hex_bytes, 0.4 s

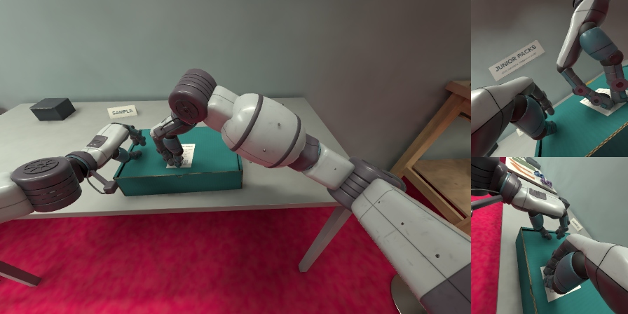R -187 386 414, 2 100 -2, -81 3 58, 1, tips 21 46 153, 30 66 154, 6 69 154. L -315 374 462, 8 76 65, -9 65 -75, 14, tips 21 -40 154, 30 -75 154, 6 -75 155. Base. Head -5 42. Camera 491, 0 67 74, 100 0 0

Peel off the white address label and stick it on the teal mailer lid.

76C8A77F4800800800EFE8008008007FD81180680080080080480880F800800800C27800800800800800800800800800800800800800800
